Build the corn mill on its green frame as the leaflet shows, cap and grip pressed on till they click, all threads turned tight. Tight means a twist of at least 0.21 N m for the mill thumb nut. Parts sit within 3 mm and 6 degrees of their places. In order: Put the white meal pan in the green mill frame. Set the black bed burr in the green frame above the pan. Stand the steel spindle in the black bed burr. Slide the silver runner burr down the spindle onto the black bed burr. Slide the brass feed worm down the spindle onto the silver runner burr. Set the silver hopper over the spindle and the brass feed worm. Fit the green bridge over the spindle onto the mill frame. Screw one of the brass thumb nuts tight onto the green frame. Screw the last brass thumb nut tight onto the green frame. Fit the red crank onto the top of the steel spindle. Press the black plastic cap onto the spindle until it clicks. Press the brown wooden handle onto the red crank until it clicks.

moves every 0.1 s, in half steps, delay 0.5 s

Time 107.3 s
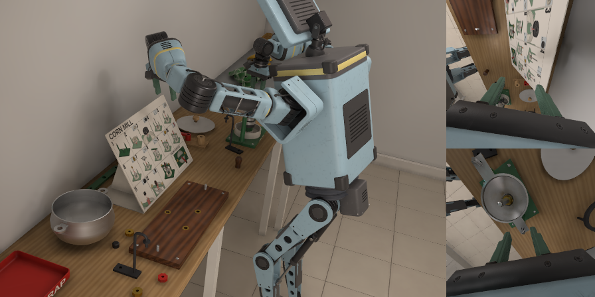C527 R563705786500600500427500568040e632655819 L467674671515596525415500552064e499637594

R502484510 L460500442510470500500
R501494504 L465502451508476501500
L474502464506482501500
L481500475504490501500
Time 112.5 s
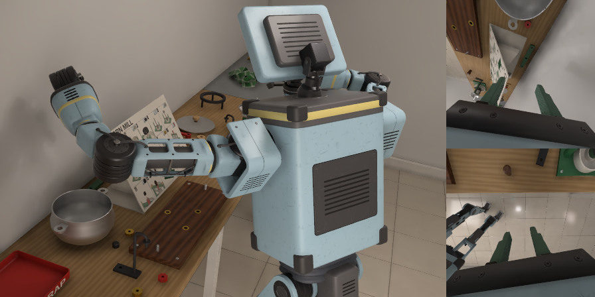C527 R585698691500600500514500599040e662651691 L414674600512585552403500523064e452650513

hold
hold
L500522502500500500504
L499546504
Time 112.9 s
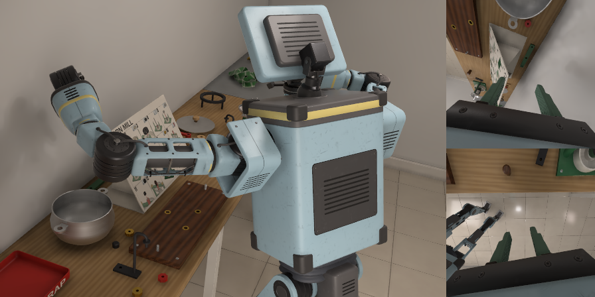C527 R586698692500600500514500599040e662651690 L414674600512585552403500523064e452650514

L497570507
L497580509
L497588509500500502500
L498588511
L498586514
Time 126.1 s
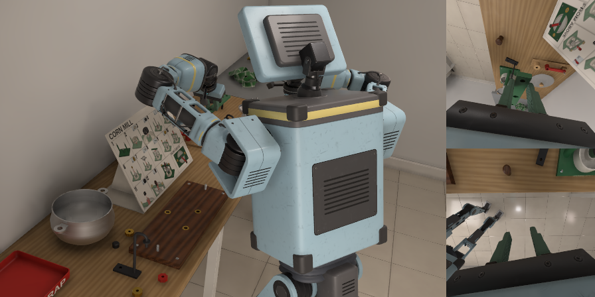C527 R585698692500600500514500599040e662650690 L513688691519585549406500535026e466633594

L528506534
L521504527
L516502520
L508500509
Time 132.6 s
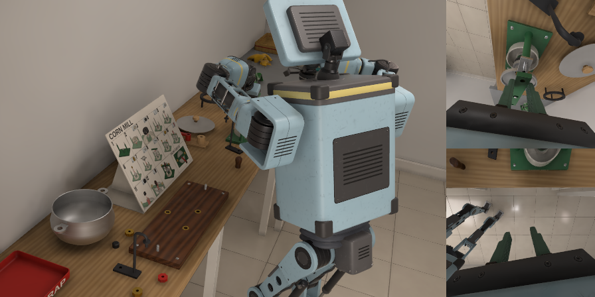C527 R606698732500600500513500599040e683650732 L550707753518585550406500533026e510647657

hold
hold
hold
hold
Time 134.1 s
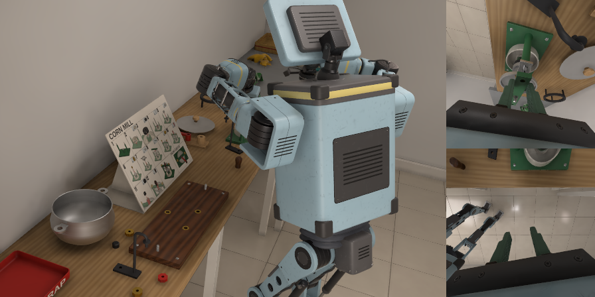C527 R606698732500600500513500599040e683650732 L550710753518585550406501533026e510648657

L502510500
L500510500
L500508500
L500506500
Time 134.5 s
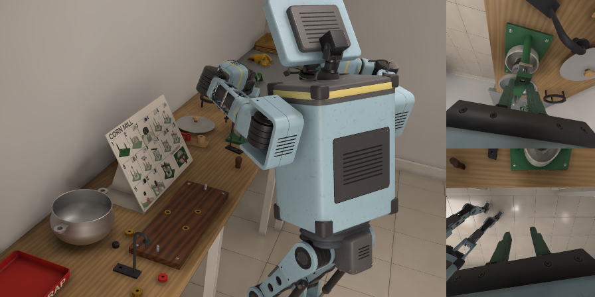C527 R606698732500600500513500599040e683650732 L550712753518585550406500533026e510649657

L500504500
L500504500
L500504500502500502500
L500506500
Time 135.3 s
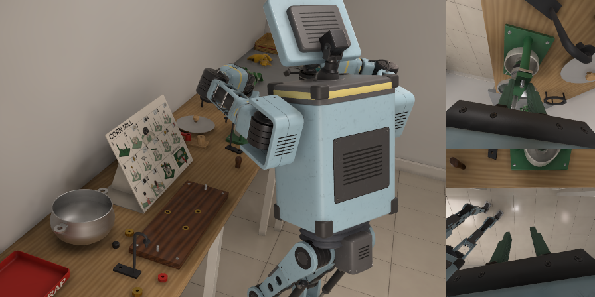C527 R606698732500600500513500599040e683650732 L550715753518584551406500533026e510651657

hold
hold
hold
hold
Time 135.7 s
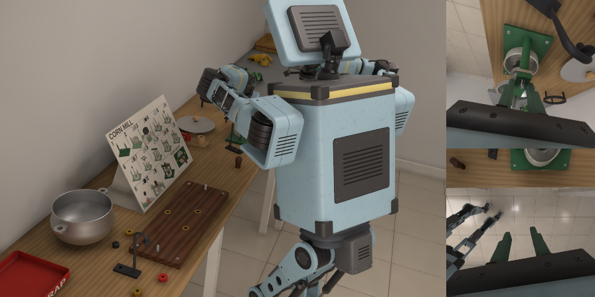C527 R606698732500600500513500599040e683650732 L550715753517584551406499533026e510651657

R500500500500500500509 L500500500500500500514
hold
hold
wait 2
R500498486500494500500 L500496500
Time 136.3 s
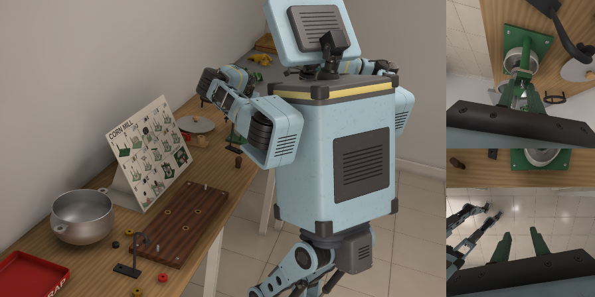C527 R606698732500600500513500599040e683650732 L550715753517584552406499533026e509651657

R498496466500484500500 L500488500
R498492441500468500500 L500478500
R497490421500452500500 L500472500
R495490410500440500500 L500462500
R495490410500436500500 L500452498
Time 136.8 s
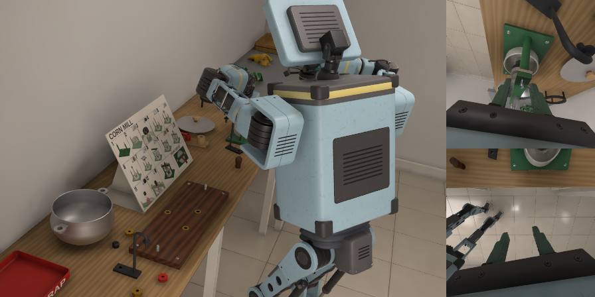C527 R606698732500600500513500599049e683650732 L550715753517584552406499533040e510651657

R497490413500434498500e465486508 L492448487496506501500
R498490417500432498500e459484507 L482452467492516503500
R494494418498432498500e448488507 L473460452487534506500
R486498419498432500500e438490507 L470474444482552511500
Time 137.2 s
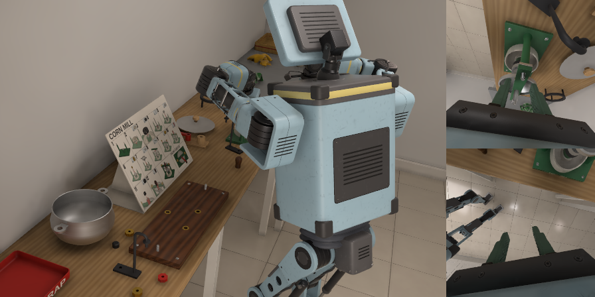C527 R605696718499600500485500599049e681650732 L550710753517584552406499533040e509649657

R473512436498432500500 L471488446478562516500
R452526459500432500500 L473490450481564518500
R439542490498434500500 L473494452481564519500
R432552520498434500500 L472494452484564523500
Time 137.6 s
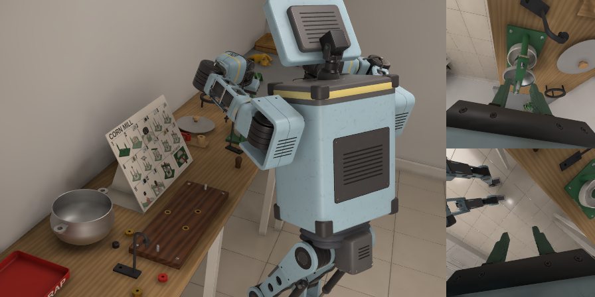C527 R604694700500600501439499579049e674647734 L548700749520586547409498541040e506644654

R432556540500440500500 L472492452488564524500
R431558546500448502500 L468492453490564526500
R431558548500466502500e467528496 L463492451493564528500
R431558548500486500500e464524494 L461492448495564527500
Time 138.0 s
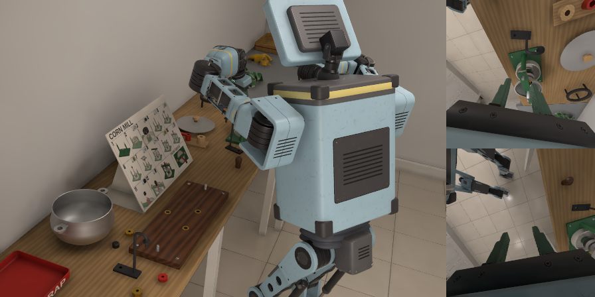C527 R596697687500600500408500539049e658648735 L542697737525594523436498577040e503643652

R433554546 L457486440498552523500
R438550543 L449484430500534514500
R446546540 L443484418499518508500e437476430
R455538534 L443482414
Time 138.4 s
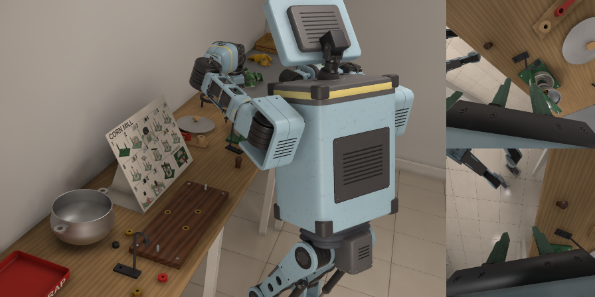C527 R582710696500600499400500498049e649657735 L535695727514599505479498598040e503641651

R464530526 L448480420
R473522519 L453482425
R484514513 L458484434
R495506505500500502500 L464488445
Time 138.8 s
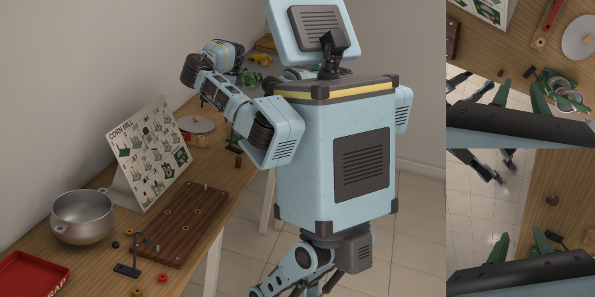C527 R568722705501600499400501494049e640662733 L525692713500600502513498599040e495636644

L472490456
L478492467
R500498500 L487496482
L495498493
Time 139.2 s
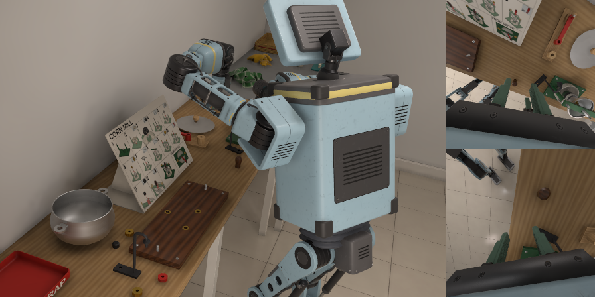C527 R561728710501600500400501495049e635666732 L514688696499600502514498599040e483633627

hold
hold
hold
B499502501
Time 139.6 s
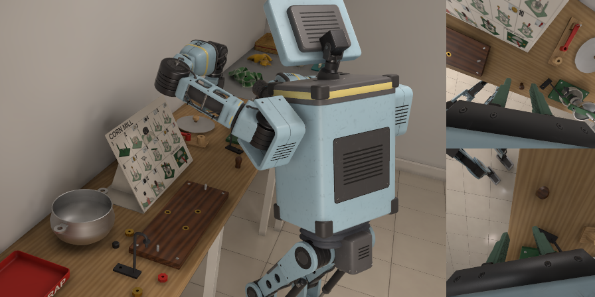C527 R561728710500600500400500495049e635666732 L508686687499600502514499599040e477633617

B497506505
B495512510
B492518515
B489523519
B486527523
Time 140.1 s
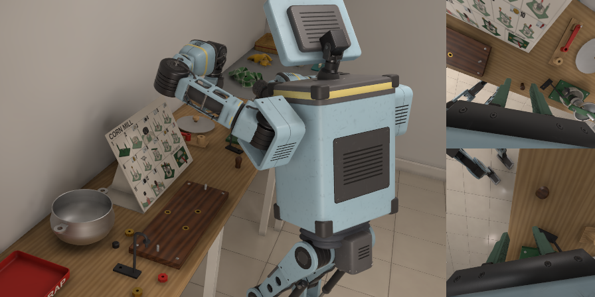C527 R561728711500600500400500495049e635666732 L508686687499600501514499599040e477633616

L500500498 B485531526
B484533528
B483534529
B482535530
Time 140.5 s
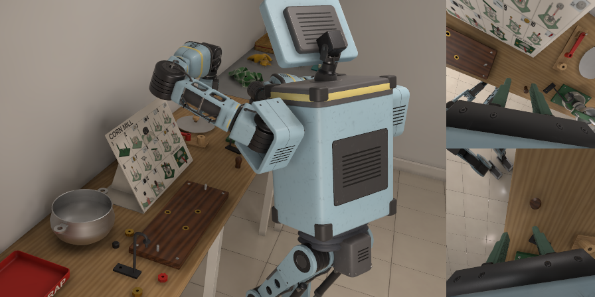C527 R554728704500600500400500491049e629666728 L502686678499600501511499599040e474633608

B483535530
B484533528
B485531526
B486528523
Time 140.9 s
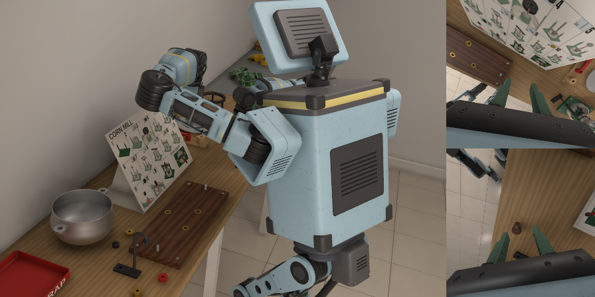C527 R539728686500600500401500483049e612666717 L489686656499600501503499600040e467633585

B488523520
B491518516
B494513511
B497507506
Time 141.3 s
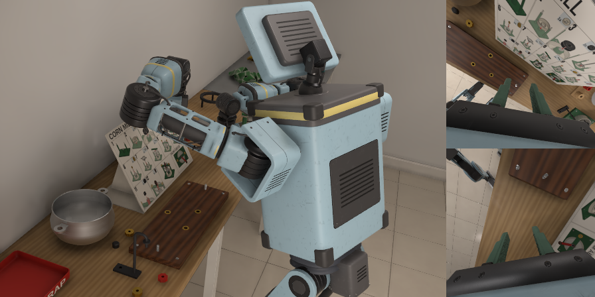C527 R524728665500600500403500475049e594666702 L477686630499600501494499600040e461633558

B499503502
B500504503
B500509507
B500516512
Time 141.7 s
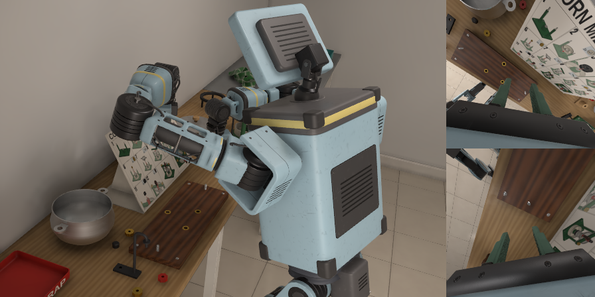C527 R516728650500600500405500469049e582666691 L470686613499600501488499599040e459633539

B500521515
B499526518
B499529521
B498532524
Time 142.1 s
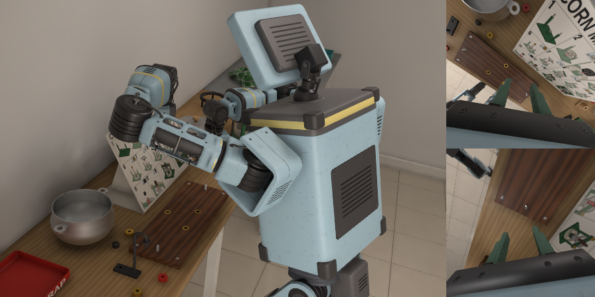C527 R514728648500600500405500468049e580666688 L469686611499600501487499599040e458633535

B498534525
B499536526
B499537527
B499536527
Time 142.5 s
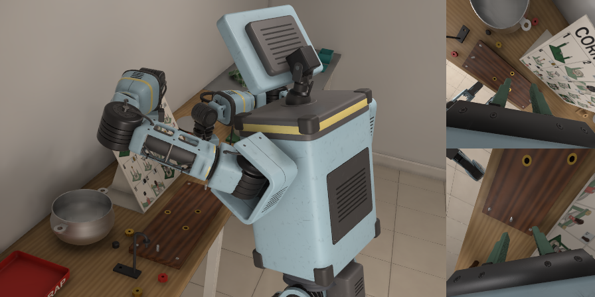C527 R503728637500600500407500464049e569666681 L460686598499600501482499598040e454633523

B498535526
B498533524
B499530522
B499526519
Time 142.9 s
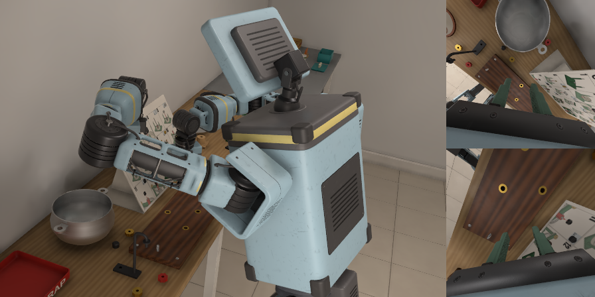C527 R489728618500600500410500457049e551666668 L449686576499600501475499597040e448633502

B499522516
B500518513
B500513510
B500507506
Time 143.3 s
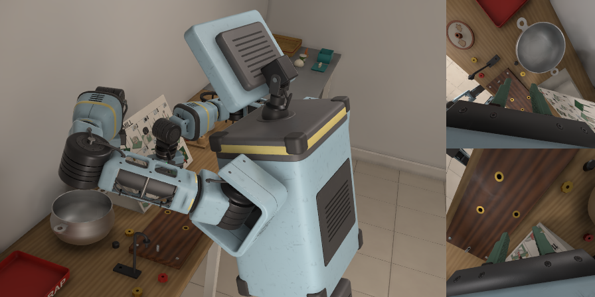C527 R475728599500600500414500450049e533666653 L439686553499600501467499594040e444633479

hold
hold
hold
hold
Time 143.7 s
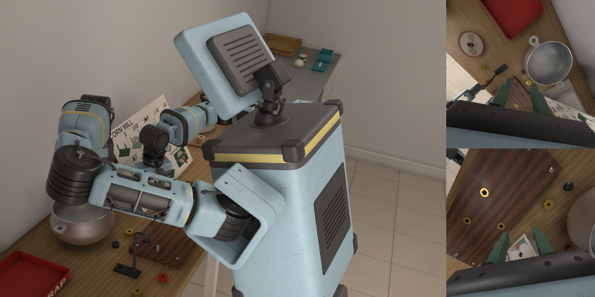C527 R468728587500600500416500446049e522666642 L434686539499600501463499593040e442633464

hold
R489508486500484500500
R479516471500464500500
R473522462500450500500
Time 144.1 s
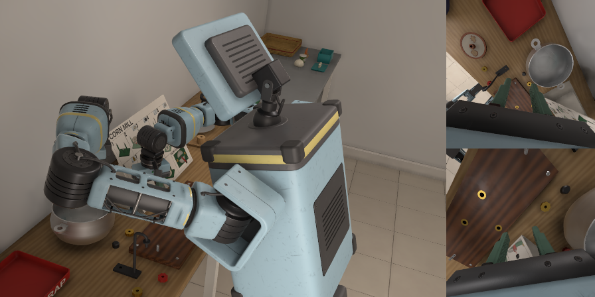C527 R467728586500600500416500445049e520666640 L433686538499600501462499593040e442633461

R471522458500440500500
R471524460500436502500
R471524462500438502500
R473526462500442500500e475504458
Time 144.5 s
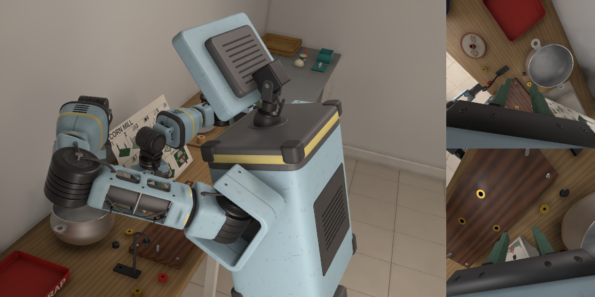C527 R465729583500600500421500439049e519667640 L433686538499600501462499593040e442633461

R474526464500450500500
R479524473500470502500
R489524484500488500500
R495514493
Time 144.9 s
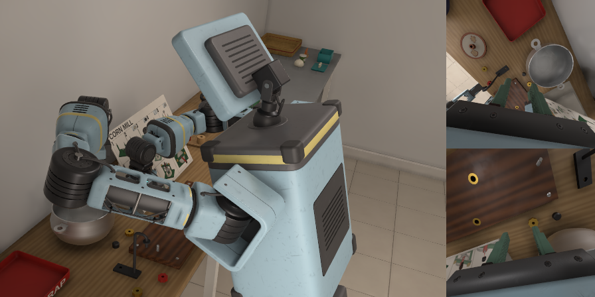C527 R459734575500600500455500411049e513669631 L433686538499600501462499593040e442633461

R497504496
hold
hold
hold
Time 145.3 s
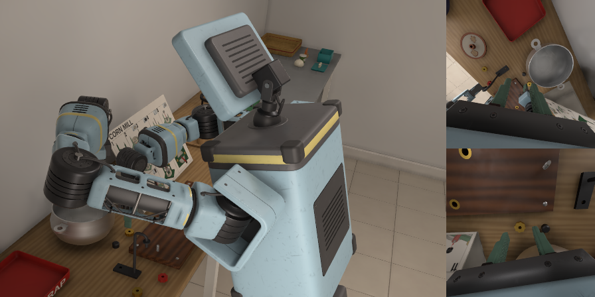C527 R454740568500600501483501401049e508671622 L433686538499600501462499593040e442633461

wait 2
R499516506500494502500
R498534513500488502500
R498542513498488500500
R497538507498490500500
R498532502500494500500
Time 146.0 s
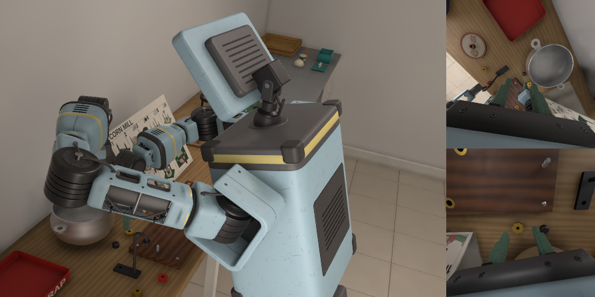C527 R454741567500600500484500401049e507672621 L433686538499600501462499593040e442633461

R500522500
R500510500
R500504500
hold
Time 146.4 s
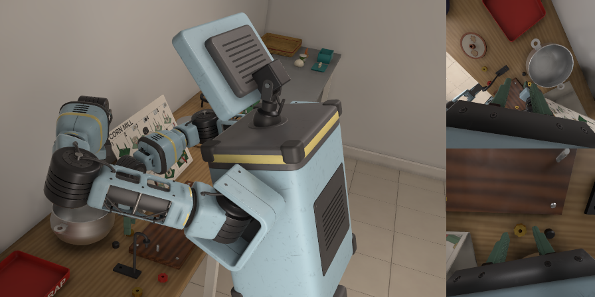C527 R454747569500600499491499400049e508675621 L433686538499600501462499593040e442633461

hold
hold
hold
hold
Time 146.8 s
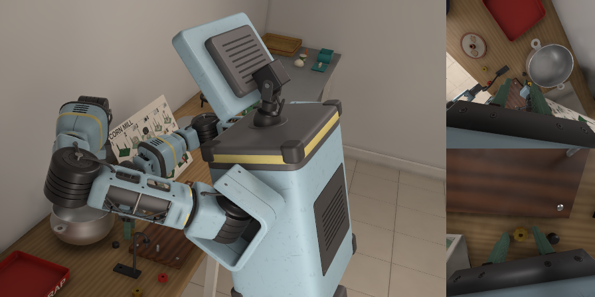C527 R453751570500600500493500400049e509678620 L433686538499600501462499593040e442633461

R500500500500500500460
R500500500500500500460
R500500500500500500460
R500500500500500500471
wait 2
R500494500
R500486500
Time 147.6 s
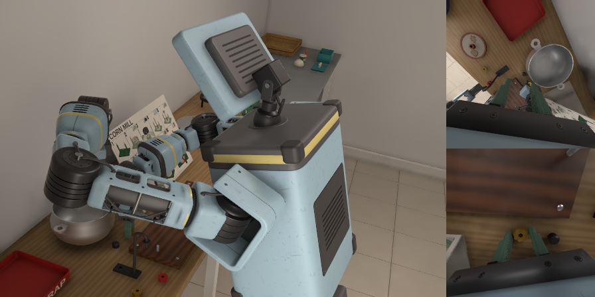C527 R453752570500600500493500400030e509678620 L433686538499600501462499593040e442633461

R500476500
R500470500
R503462506
R507454519500502500500e504468524
R515448538500508500500
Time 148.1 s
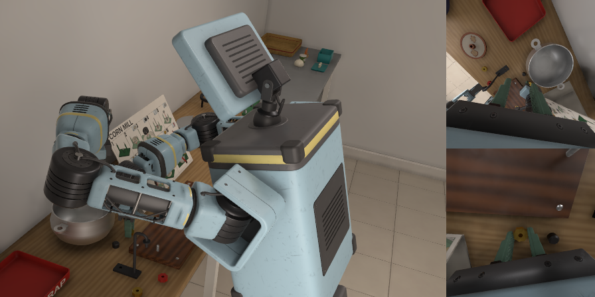C527 R453751570500600500493500400029e509677620 L433686538499600501462499593040e442633461

R525448561500514500500
R531452576500520498500
R535458583500524498500
R535466587500526500500
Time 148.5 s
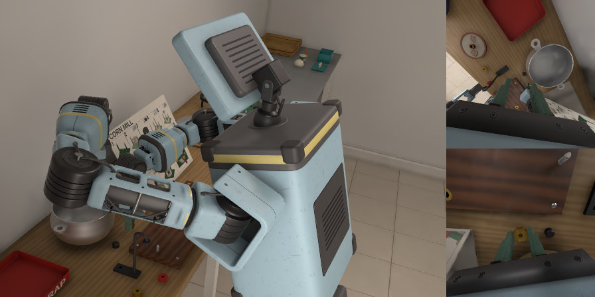C527 R454744570499600500493500400029e509674622 L433686538499600501462499593040e442633461

R538474589500526500500e560480565
R538482589500520498500e558482557
R533490584500512498500e557488547
R529494574500508500500
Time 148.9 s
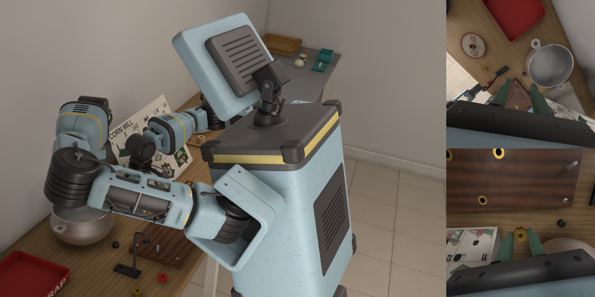C527 R458734582499600500483500401029e515668634 L433686538499600501462499593040e442633461

R525498561
R521502549
R515500538
R510500523
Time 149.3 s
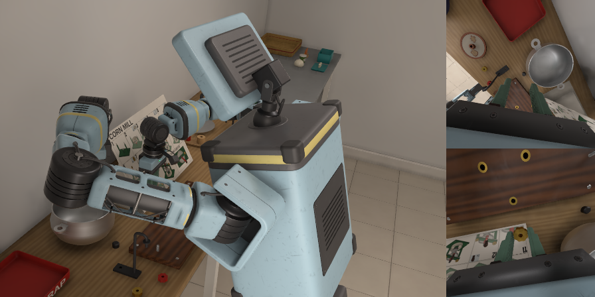C527 R466728601499600500466499406029e527664648 L433686538499600501462499593040e442633461

R504500510
hold
hold
hold
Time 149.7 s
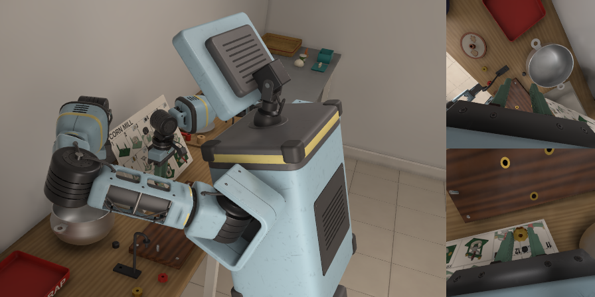C527 R473727616499600500463499407029e538663655 L433686538499600501462499593040e442633461

hold
B500499500
B500497500
B499493500
B499489500
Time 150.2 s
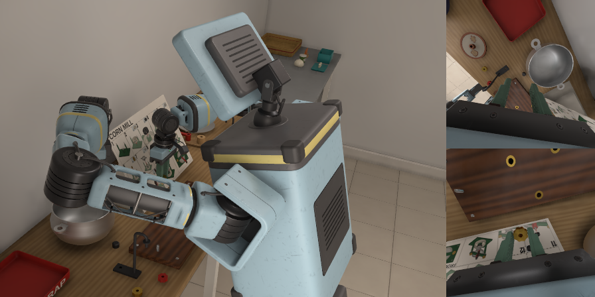C527 R473727618499600500463500407029e540663656 L433686538499600501462499593040e442633461

B499486500
B499483499
B499480499
B498478500
B498475500
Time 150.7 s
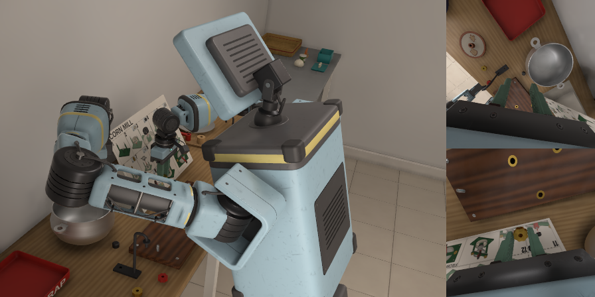C527 R474727619499600500463500407029e541663657 L434686539499600501462499593040e443633462

B498472500
B498469499
B497467499
B497466499
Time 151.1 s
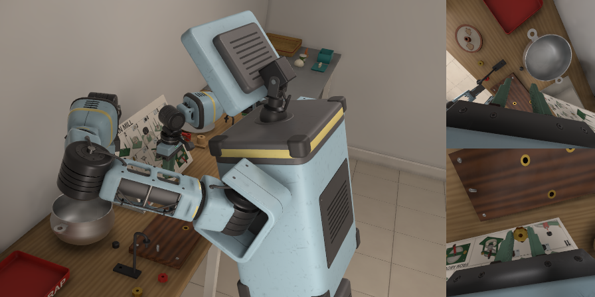C527 R478727626499600500463500407029e545663664 L438686546499600501462499593040e446633469

B497465500
B497463500
B497462500
B497461499
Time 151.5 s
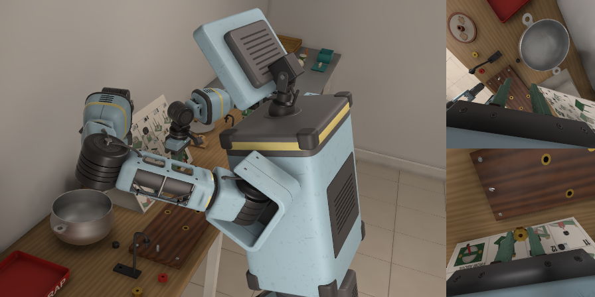C527 R485727637499600500463500407029e551663674 L445686557499600501463499593040e453633479

B497460499
B497461499
B497461500
B497462500
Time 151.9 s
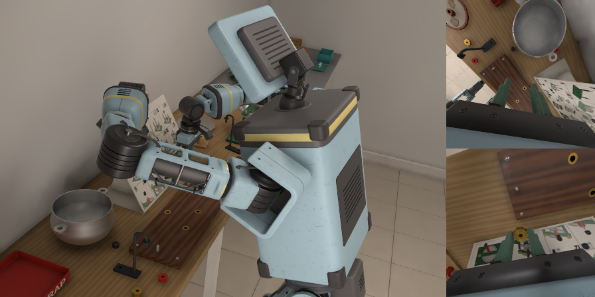C527 R494727650499600500463500407029e560663687 L453686570499600501463499593040e461633492

B497463499
B497463499
B497465499
B498467500
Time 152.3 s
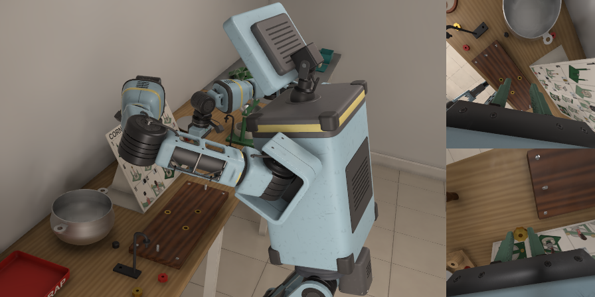C527 R503727665499600500462499407029e569663701 L463686585499600501463499593040e470633507

B498469500
B498472500
B498474499
B498477499
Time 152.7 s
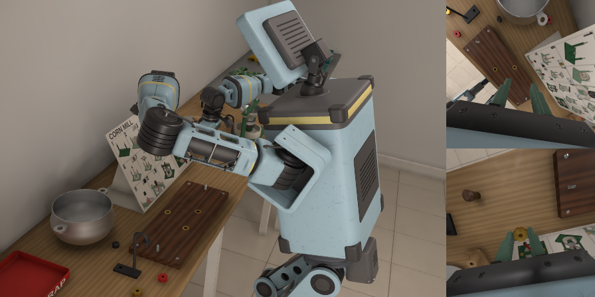C527 R512727679499600500462500407029e578663715 L471686599499600501463499593040e479633521

B498479500
B499483500
B499486500
B499489500
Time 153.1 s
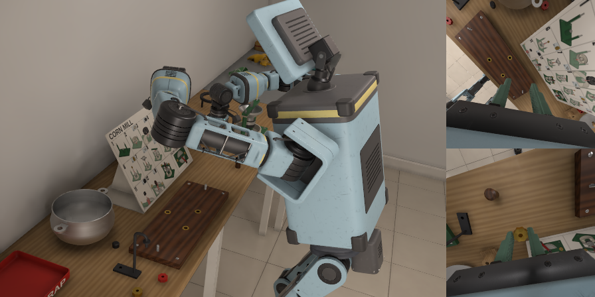C527 R519727690499600500462499407029e586663727 L478686611499600501463499593040e486633532

B499492500
hold
hold
hold
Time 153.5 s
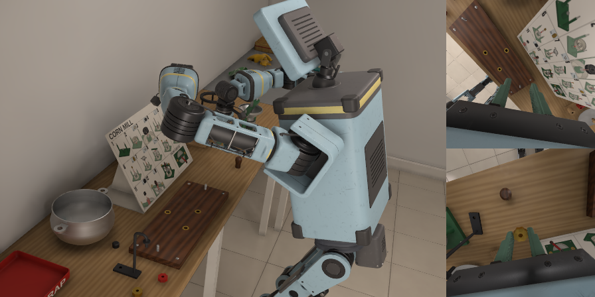C527 R524727698499600500462499408029e591663734 L483686618499600501463499593040e491633540

hold
hold
hold
R513488516500502500500
